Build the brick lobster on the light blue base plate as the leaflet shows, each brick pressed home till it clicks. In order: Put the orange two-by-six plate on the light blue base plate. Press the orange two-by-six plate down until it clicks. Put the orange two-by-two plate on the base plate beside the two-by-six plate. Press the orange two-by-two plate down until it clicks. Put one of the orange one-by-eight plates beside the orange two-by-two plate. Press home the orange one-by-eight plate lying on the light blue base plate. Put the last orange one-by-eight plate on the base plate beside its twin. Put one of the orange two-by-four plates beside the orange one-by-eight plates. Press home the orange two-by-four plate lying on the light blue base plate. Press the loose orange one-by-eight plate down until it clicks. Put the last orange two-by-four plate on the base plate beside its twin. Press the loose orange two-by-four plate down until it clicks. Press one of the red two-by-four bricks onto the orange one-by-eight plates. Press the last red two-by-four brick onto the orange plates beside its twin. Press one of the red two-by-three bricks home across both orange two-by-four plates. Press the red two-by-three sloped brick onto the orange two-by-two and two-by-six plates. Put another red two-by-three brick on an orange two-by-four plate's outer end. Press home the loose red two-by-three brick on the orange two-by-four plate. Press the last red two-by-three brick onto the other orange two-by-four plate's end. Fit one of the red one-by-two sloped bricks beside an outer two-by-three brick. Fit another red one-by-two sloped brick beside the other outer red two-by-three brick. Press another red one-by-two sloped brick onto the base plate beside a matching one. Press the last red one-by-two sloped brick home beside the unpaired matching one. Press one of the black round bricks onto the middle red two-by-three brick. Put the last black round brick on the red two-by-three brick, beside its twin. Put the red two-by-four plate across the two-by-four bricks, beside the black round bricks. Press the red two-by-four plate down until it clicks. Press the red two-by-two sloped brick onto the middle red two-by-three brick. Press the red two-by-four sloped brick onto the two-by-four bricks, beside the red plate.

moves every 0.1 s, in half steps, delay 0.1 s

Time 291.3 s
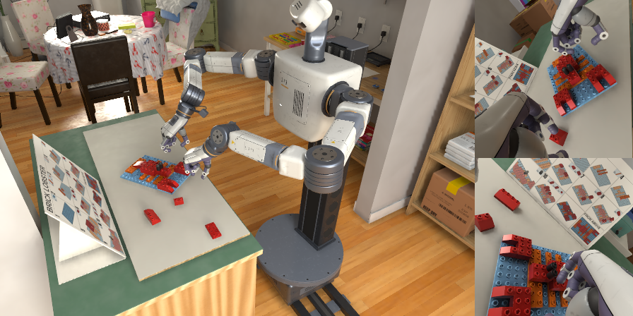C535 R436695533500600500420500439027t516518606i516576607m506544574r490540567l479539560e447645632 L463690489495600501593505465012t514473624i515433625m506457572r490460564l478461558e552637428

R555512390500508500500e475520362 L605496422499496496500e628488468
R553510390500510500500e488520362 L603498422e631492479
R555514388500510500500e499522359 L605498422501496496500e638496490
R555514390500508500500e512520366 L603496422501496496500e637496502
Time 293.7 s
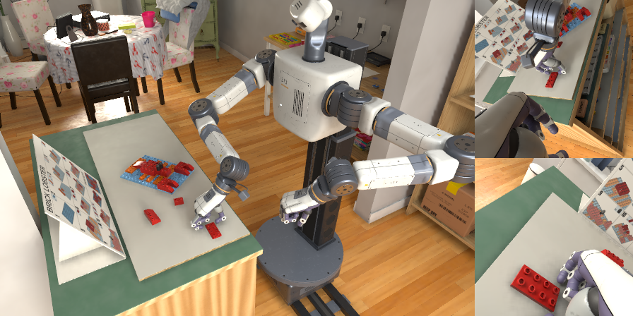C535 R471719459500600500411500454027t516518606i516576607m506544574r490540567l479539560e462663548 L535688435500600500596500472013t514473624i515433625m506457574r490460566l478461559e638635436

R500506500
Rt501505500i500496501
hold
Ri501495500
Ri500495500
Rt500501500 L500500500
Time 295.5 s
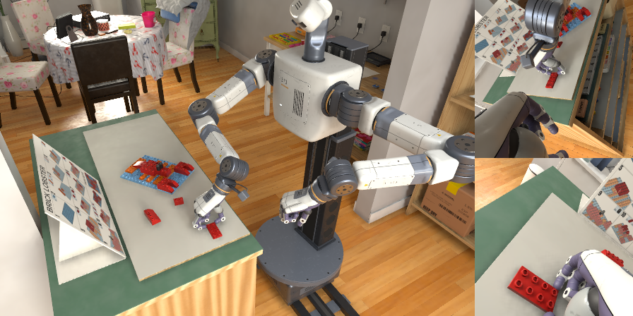C535 R470719458500600499411500455020t517519606i518563607m506544574r490540567l479539560e462663548 L535688435500600500596500472013t514473624i515433625m506457574r490460566l478461559e638635436

Rt500505500i500497499m500500497r500500497l500500498
R504502501t500506499i500495498l501500497
R502488501m500500497r500500497e495484497
R500472500t500505498i501492497m500500497r500500497l501501497e493480498
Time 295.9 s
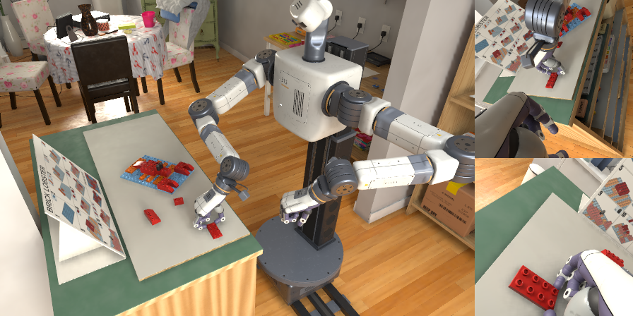C535 R471719458500600500411500454017t517522607i518564608m506544572r490540564l479539557e462663548 L535688435500600500596500473013t514473624i515433625m506457574r490460566l478461559e638635436

R498464501i502491496m500500497r500500497e494484500
R500468500m500500497r500500497l500500498e496486499
R500482500m500500497r500500497l500500498
hold
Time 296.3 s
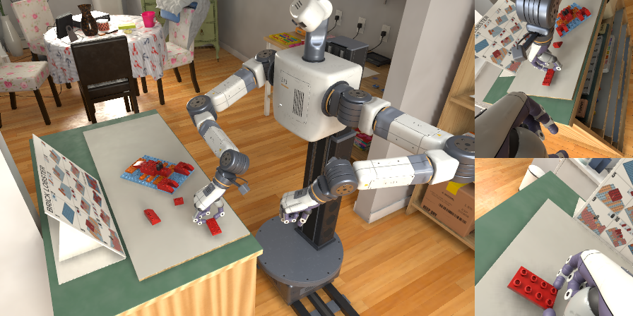C535 R471712459500600500411500454016t517523607i518565608m506544568r490540560l479540555e461660548 L535688435500600500596500473013t514473624i515433625m506457574r490460566l478461559e638635436

Ri501491496m500500497r500501497l500501498
hold
R499496502
R492482510500504500500m500501498r499501499l500501499
R482468526500510500500
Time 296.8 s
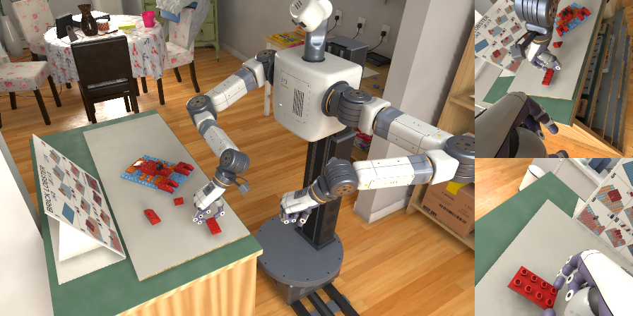C535 R471712459500600500411500454016t517523608i518565608m506544564r490541557l479541552e461659548 L535688435500600500596500473013t514473624i515433625m506457574r490460566l478461559e638635436

R460462552498520499500
R441464580498530499500r500502499l500500499e455490562
R427470598495536497500e450492578
R422478604495538497500e454496585
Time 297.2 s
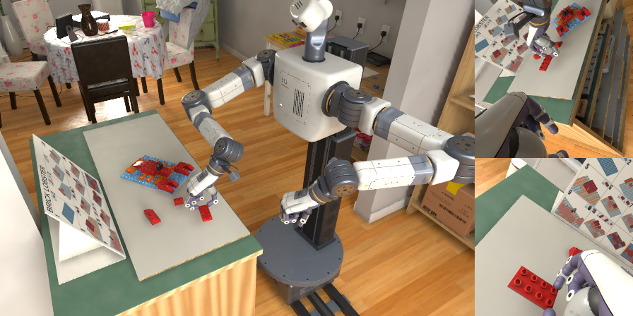C535 R463705469500600498405500467017t517523608i518565608m506545563r490542556l478542551e454657556 L535688435500600500596500473013t514473624i515433625m506457574r490460566l478461559e638635436

R422484604497538497500e461498587
R422488604498538499500e468500587
R423492606498538499500e472500590
R423496606498536499500e479500591
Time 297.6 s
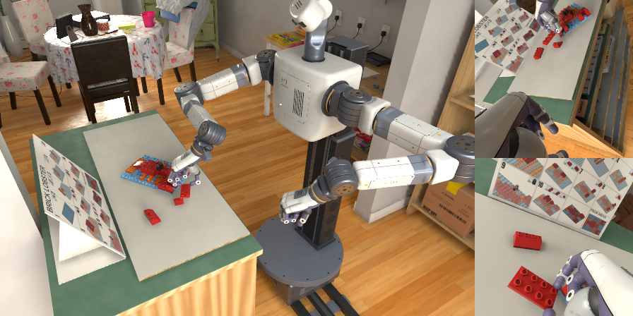C535 R445700494501600494400501498017t517523608i518565608m506545563r490543556l478542551e444657580 L535688435500600500596500472013t514473624i515433625m506457574r490460566l478461559e638635436

R421496606496536501500e484498593
R422498604496536501500e490496587
R424502603498534501500e495496590
R427506598498530501500e500494585
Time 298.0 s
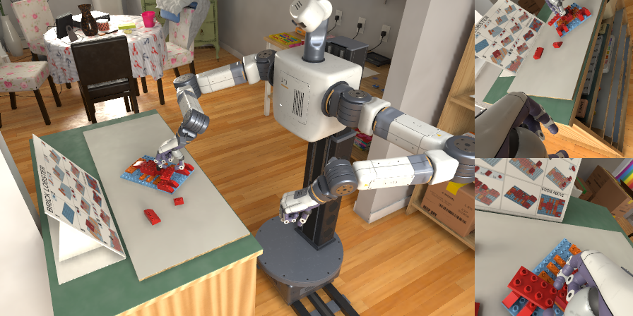C535 R430699514499600491402501521017t517523608i518565608m506545563r490543556l478542551e442656595 L535688435500600500596500473013t514473624i515433625m506457574r490460566l478461559e638635436

R439506583498522501500
R452508567498516501500
R468514542
R481516524
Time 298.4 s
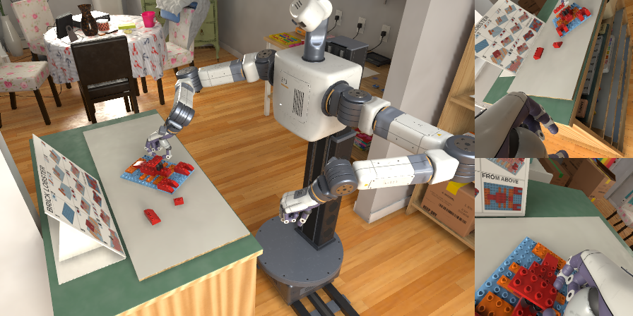C535 R417701532497599489408502538017t517523608i518565609m506545563r490543556l478542551e443656611 L535688435500600500596500473013t514473624i515433625m506457574r490460566l478461559e638635436

R494512508
hold
R502502499500502500500
hold
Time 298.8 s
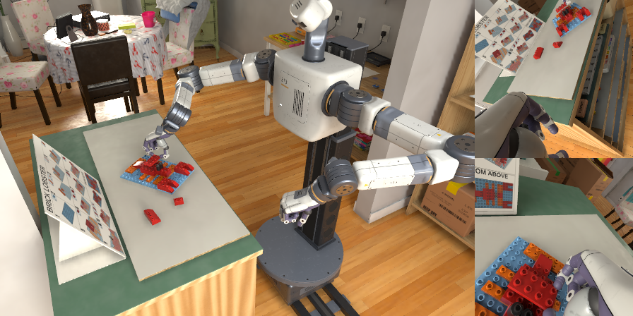C535 R415703535497599489408501539017t517523608i518565609m506545563r490543556l478542551e444656614 L535688435500600500596500473013t514473624i515433625m506457574r490460566l478461559e638635436

R500500500
hold
R502504499
R504510501501498502500t498504497
R504514501
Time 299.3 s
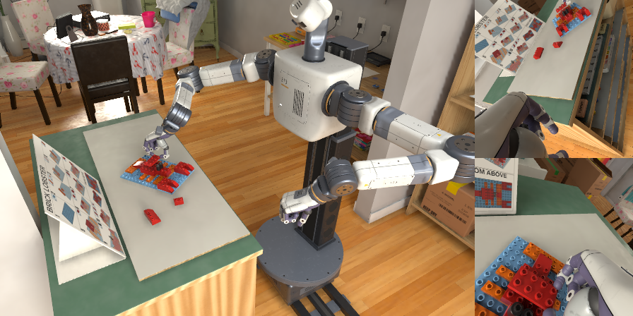C535 R415704535497599489408501540017t517523608i518565609m506545563r490543556l478542551e444656614 L535688435500600500596500472013t514473624i515433625m506457574r490460566l478461559e638635436

R500516500
R500520500
R502520499
R502516499
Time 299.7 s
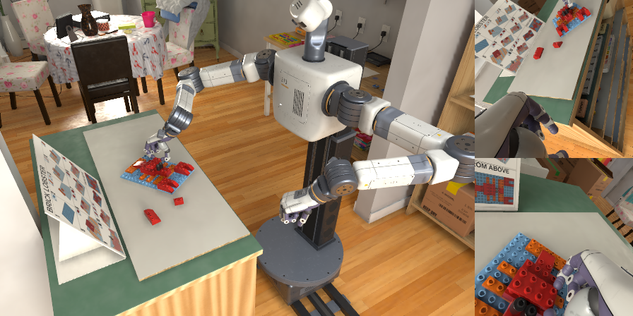C535 R415707535496599489408501539017t516523607i518565609m506545563r490543556l478542551e444658614 L535688435500600500596500472013t514473624i515433625m506457574r490460566l478461559e638635436

hold
R500504500
R500504500
hold
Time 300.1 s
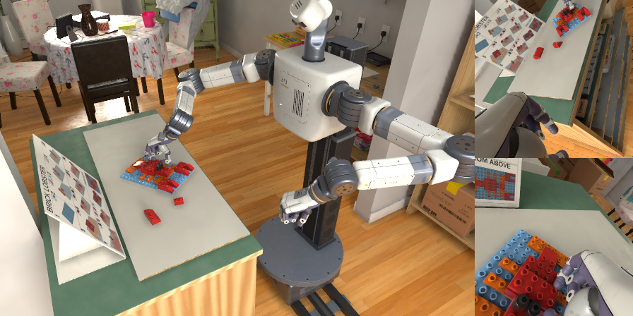C535 R416709535496599489408501539017t516523607i518565609m506545563r490543556l478542551e444659614 L535688435500600500596500472013t514473624i515433625m506457574r490460566l478461559e638635436

hold
hold
R500500500t499502498i501495498
R500498500t500501500i500499500
R500496500t500498500i500502500
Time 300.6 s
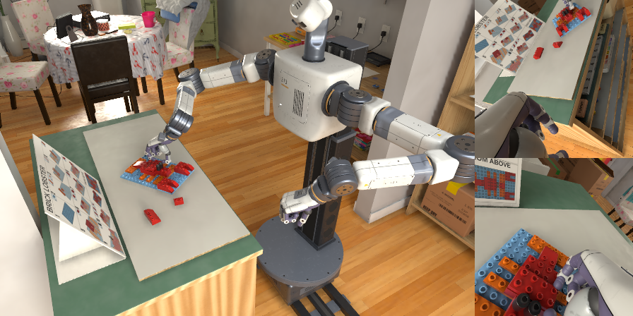C535 R416710535496599489408501539017t516523607i518565609m506545563r490543556l478542551e444659614 L535688435500600500596500473013t514473624i515433625m506457574r490460566l478461559e638635436

R500494500t499495501i499504500
R500482500t499494501i499505500e496486499
R500470500500498500500t500499499i499506499m500499504r500499502l500499501
R499472498502484499500t501503499m500498507r500498506l501498505
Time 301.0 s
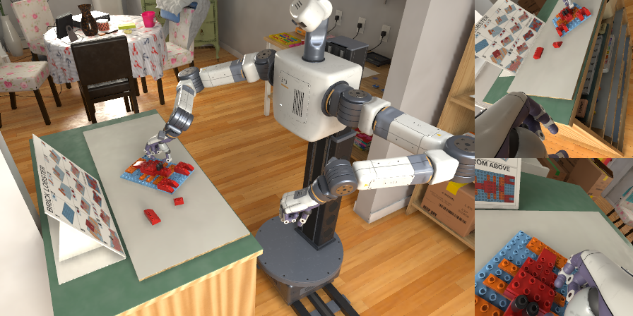C535 R416707535496599489408500539024t515518608i517570609m506545563r490543556l478542551e444658614 L535688435500600500596500472013t514473624i515433625m506457574r490460566l478461559e638635436

R497484495504466499500i500502499m500498507r500499504l501499504
R494494491504442499500t501502499m500500506r500497504l500500504
R493498489504422499500i500499500m500501504r500498504l500499504
R494498487506412500500m500501503l501499504e509474556
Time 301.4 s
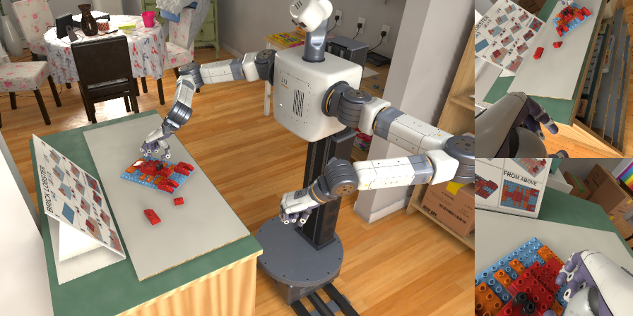C535 R415704534500600492400501508021t517521607i517573608m506543572r490540562l478540556e444655618 L535688435500600500596500472013t514473624i515433625m506457574r490460566l478461559e638635436

R494498487504412501500r500500502
R494498485505410503500m500500501r500500502
R492500486503410503500r500501501l500500501
R493500488503416503500r500501501
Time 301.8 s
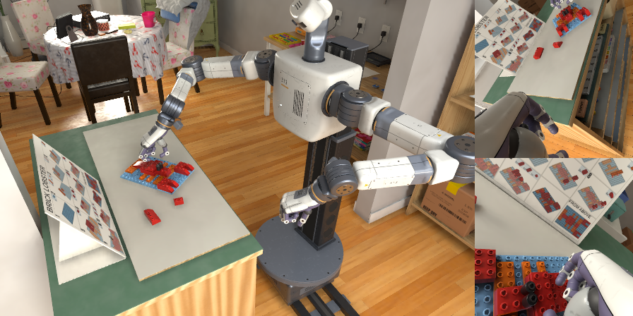C535 R414704531503600498416501445021t517522606i517572608m506544574r490539565l479539559e446650628 L535688435500600500596500473013t514473624i515433625m506457574r490460566l478461559e638635436

R493500488501426504500
R495502489499442504500
R495504491499458502500e497490497
R498510494500476500500e496494493
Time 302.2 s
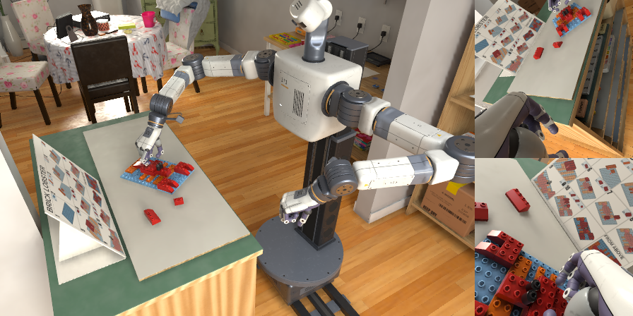C535 R413704529500600500452500412021t517522606i517572608m506544574r490540566l479539560e447649630 L535688435500600500596500473013t514473624i515433625m506457574r490460566l478461559e638635436

R499516498
R500520500500498500500
R500518500
R500520500
